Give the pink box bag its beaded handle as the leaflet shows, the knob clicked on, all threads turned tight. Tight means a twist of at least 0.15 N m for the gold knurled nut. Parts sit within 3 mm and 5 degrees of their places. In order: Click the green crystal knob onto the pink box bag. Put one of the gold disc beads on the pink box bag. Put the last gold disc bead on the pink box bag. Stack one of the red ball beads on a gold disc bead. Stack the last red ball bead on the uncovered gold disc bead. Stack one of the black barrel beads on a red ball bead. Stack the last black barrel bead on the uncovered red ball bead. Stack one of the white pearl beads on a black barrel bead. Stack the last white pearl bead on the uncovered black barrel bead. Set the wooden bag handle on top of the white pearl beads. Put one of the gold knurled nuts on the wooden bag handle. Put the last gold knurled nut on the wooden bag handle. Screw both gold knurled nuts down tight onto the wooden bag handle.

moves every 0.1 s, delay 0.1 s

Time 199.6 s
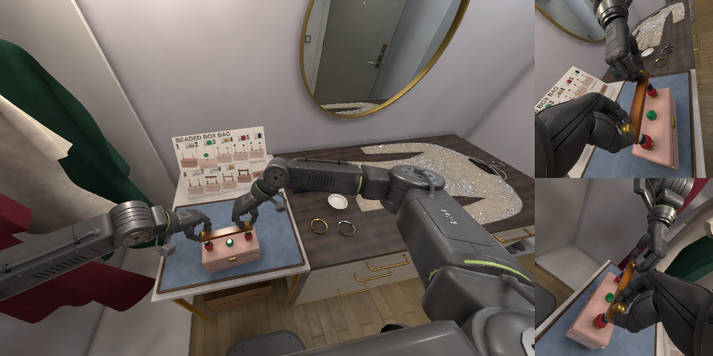C545 R484622320501600491400500490014t511526604i520552606m506553605r492534552l483533547e579572310 L452622311507600495440500420013t514472604i520445605m505446605r492466553l482467547e377570246

R502500499501532501500t505524491i497486495m499487495r500500498l500500498 L502500499500529500500t500477490i498514495r500500498l500500498
R502500500500533501500t506525490m499487494r500500498 L502500499500530500500
R503500500500533500500t508525490r500500498l500501498e504505497 L502499498500530501500t496477490m500512495r500500498l500499498
R503500501500531500500t510525490m498486494r500501498 L502499498500529500500t494477490r500500498
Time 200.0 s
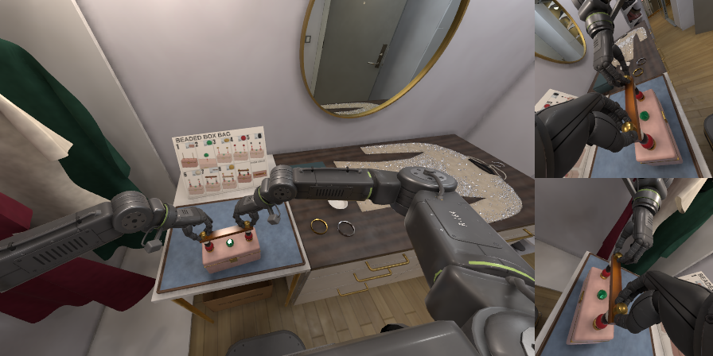C545 R484622320497600492404500527012t508526604i520549605m506554605r492534550l483533545e582572309 L451622311505600493416501445012t519471604i520445605m504448604r492466550l482467545e379570250

R502500501500522500500 L502499498500520500500
R502500501500512500500 Lt492478490m501510496r500499498l500499499
Rt512524490r499501499l500501499
Lt491478490l500499499
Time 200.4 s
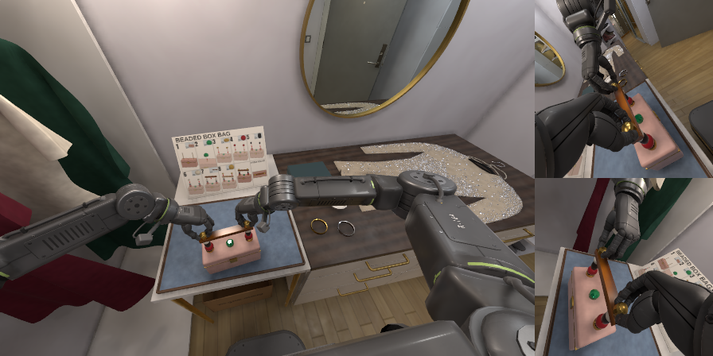C545 R484621320495600492413500549011t507527603i521549605m504553605r492535548l482534543e582574308 L452621311504600493407501464012t519471604i520445605m504448605r492466548l482465543e380570252

Rt514524490 L501499498499501501500
Lt489477489r499499500
hold
R502499501t511519493i497491496m500489495r500501500 Lt495483493i499511497m500508497r500499500
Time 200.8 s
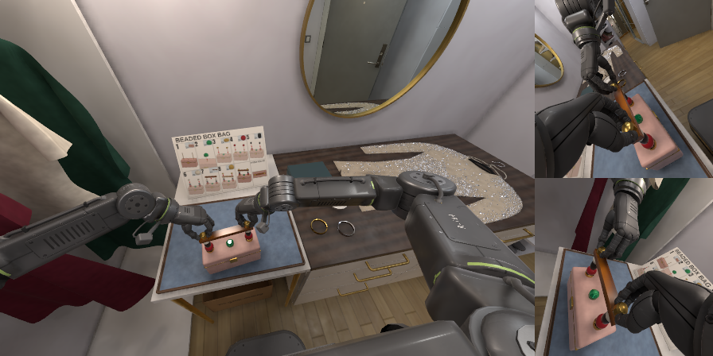C545 R484621320495600492413500549011t508527604i521549605m504553605r491535547l482535543e582574308 L452621311503600492407501464013t516472604i520445605m504448605r491465547l482465543e380570252

R502499502501498500500t504507499i499497499m500496499r500501500 L501499498500498500500t499493498i500504499m500503499r501500500
R502499503501496500500t499500500i500501500m500501500r500499500 L501499499500495500500t503500500i500499500m500499500
R502498502500496500500t499499500i500501500m500501500r500499500 L501499499t503501500r500501500
R502498501500497499500t500499500i500501500m500502500 L501498499t502501500i499498500m500498500
